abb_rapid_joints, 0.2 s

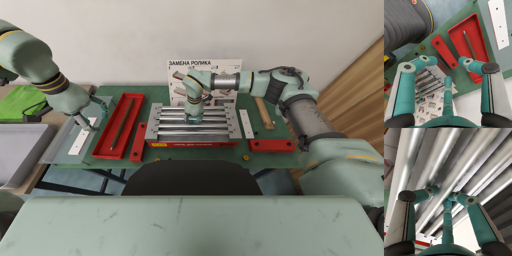R joints 81 14 -97 91 -128 97 46, 487 -8 120, 0 1 -100, -100 -5 0, 14, tips 0 -29 146, 2 5 146, -9 4 144. L joints 94 72 -79 130 -124 125 101, 355 338 295, 0 0 -100, 7 100 0, 49, tips 0 32 147, 28 -16 146, -28 -16 146. Torso joints 438. Base. Head 0 57. Camera 96 2 659, 54 0 -84, 0 -100 0
T_ROB_R: MoveAbsJ [81.5,13.6,-97.1,90.8,-128.1,96.8,46.3], vmax, fine, tool0;
T_ROB_R: g_MoveTo 13.9;
T_ROB_R: Set_thumb [0.0,-29.4,146.4];
T_ROB_R: Set_index [2.4,4.7,145.5];
T_ROB_R: Set_middle [-9.2,4.2,144.2];
T_ROB_L: MoveAbsJ [94.1,71.6,-79.3,129.5,-124.0,125.0,100.9], vmax, fine, tool0;
T_ROB_L: g_MoveTo 49.0;
T_ROB_L: Set_thumb [0.0,32.2,146.6];
T_ROB_L: Set_index [28.3,-16.0,146.1];
T_ROB_L: Set_middle [-28.5,-16.2,146.5];
Set_torso [437.9];
Set_base [0.0,0.0,0.0];
Set_head [0.0,57.3];

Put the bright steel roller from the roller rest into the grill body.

T_ROB_R: MoveAbsJ [81.6,13.5,-97.1,90.8,-128.1,96.8,46.4], vmax, fine, tool0;
T_ROB_R: g_MoveTo 0.0;
T_ROB_R: Set_thumb [0.0,-25.4,145.4];
T_ROB_R: Set_index [1.4,1.7,144.5];
T_ROB_R: Set_middle [-8.2,2.2,143.2];
T_ROB_L: g_MoveTo 48.9;
T_ROB_L: Set_thumb [0.0,32.0,146.6];
T_ROB_L: Set_index [28.2,-16.0,146.1];
Set_base [0.0,0.1,0.0];
Set_head [-0.1,57.2];
